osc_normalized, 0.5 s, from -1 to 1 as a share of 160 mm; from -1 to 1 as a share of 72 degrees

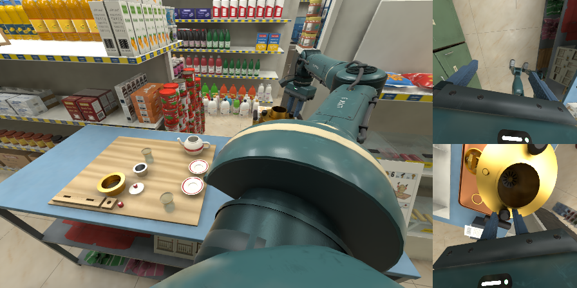R 68 -809 1054, 0 -1 -100, 80 -59 1, 31. L 452 369 1133, 0 0 -100, 0 -100 0, 110. Base. Head -63 38. Camera 69 -77 1384, 36 -70 -62, -89 -46 0

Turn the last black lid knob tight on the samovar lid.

[-0.002, 0.001, 0.002, 0.000, -0.001, -0.009, 0.68, 0.000, 0.000, 0.000, 0.000, 0.000, 0.000, -1.00, 0.000, 0.000, 0.000, 0.000, 0.000]
